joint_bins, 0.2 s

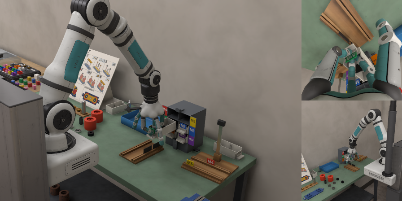R joints 2 20 121 -1 31 7, 536 -16 104, 13 -1 -99, 98 -13 13, 4, tips 0 -12 145, 89 -29 145, 5 7 148, -5 7 147, -88 -29 145. Torso joints 710. Base. Camera -561 -976 852, 69 62 -38, 68 -73 4

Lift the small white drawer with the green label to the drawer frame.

129 134 116 129 142 118 22 128 129 127 128 128 128 129 128 128 127 129 129 128 128 128 128 128 128 128
